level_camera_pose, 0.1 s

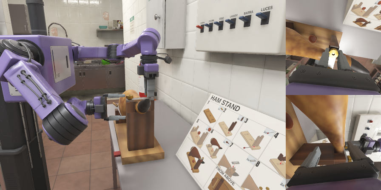R -93 262 802, 100 0 6, 0 -99 16, 87. L 24 189 754, 0 100 0, 25 0 -97, 28. Base. Camera 469, 0 25 97, 100 1 0
R477565451600500506500401516087 L506547438500600500525500403028 B500500500

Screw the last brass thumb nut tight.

R477566450600501506500401516087 L506547438500600500496500400019
